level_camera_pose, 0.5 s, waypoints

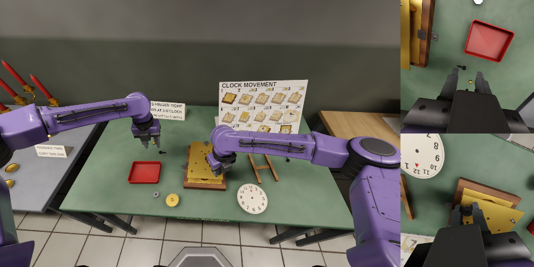R 75 602 307, 0 100 0, -91 0 -42, 23. L -198 551 404, 0 100 0, -100 0 -9, 37. Base. Head 0 50. Camera 696, 0 77 64, 100 0 0
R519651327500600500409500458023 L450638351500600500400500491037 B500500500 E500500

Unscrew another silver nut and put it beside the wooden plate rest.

R519650327500600500449500414000 L450637352500600500400500497037
